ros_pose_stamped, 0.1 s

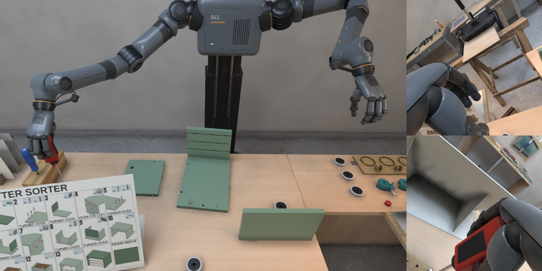R 632 -630 238, 4 -7 -100, 100 -2 4, 32, tips -2 22 120, 25 66 124, 6 76 125, -14 66 121. L 555 421 339, 11 3 -99, -96 -26 -11, 36, tips 17 -21 124, 26 -73 125, 6 -73 124, -15 -74 121. Base. Camera 1287 -111 830, -78 0 -62, -1 100 1
right_pose: {position: {x: 0.6320, y: -0.6303, z: 0.2383}, orientation: {x: 0.713, y: 0.700, z: -0.010, w: 0.037}}
right_gripper: {position: 0.0322}
right_thumb: {thumb_x: -0.0023, thumb_y: 0.0225, thumb_z: 0.1199}
right_index: {index_x: 0.0253, index_y: 0.0664, index_z: 0.1239}
right_middle: {middle_x: 0.0056, middle_y: 0.0759, middle_z: 0.1247}
right_ring: {ring_x: -0.0143, ring_y: 0.0660, ring_z: 0.1209}
left_pose: {position: {x: 0.5554, y: 0.4207, z: 0.3388}, orientation: {x: -0.794, y: 0.606, z: -0.033, w: 0.045}}
left_gripper: {position: 0.0361}
left_thumb: {thumb_x: 0.0167, thumb_y: -0.0206, thumb_z: 0.1236}
left_index: {index_x: 0.0259, index_y: -0.0734, index_z: 0.1249}
left_middle: {middle_x: 0.0056, middle_y: -0.0731, middle_z: 0.1245}
left_ring: {ring_x: -0.0150, ring_y: -0.0738, ring_z: 0.1214}
base: {forward: 0.0000, left: 0.0000, turn_left: 0.000}

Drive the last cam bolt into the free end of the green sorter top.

right_pose: {position: {x: 0.6322, y: -0.6287, z: 0.2368}, orientation: {x: 0.713, y: 0.700, z: -0.012, w: 0.040}}
right_gripper: {position: 0.0175}
right_thumb: {thumb_x: 0.0143, thumb_y: 0.0663, thumb_z: 0.1035}
right_index: {index_x: 0.0235, index_y: 0.0414, index_z: 0.1134}
right_middle: {middle_x: 0.0056, middle_y: 0.0593, middle_z: 0.1192}
right_ring: {ring_x: -0.0133, ring_y: 0.0632, ring_z: 0.1201}
left_pose: {position: {x: 0.5548, y: 0.4217, z: 0.3387}, orientation: {x: -0.794, y: 0.606, z: -0.034, w: 0.045}}
left_gripper: {position: 0.0362}
left_thumb: {thumb_x: 0.0165, thumb_y: -0.0213, thumb_z: 0.1229}
left_index: {index_x: 0.0261, index_y: -0.0733, index_z: 0.1249}
left_middle: {middle_x: 0.0056, middle_y: -0.0730, middle_z: 0.1248}
left_ring: {ring_x: -0.0154, ring_y: -0.0743, ring_z: 0.1213}
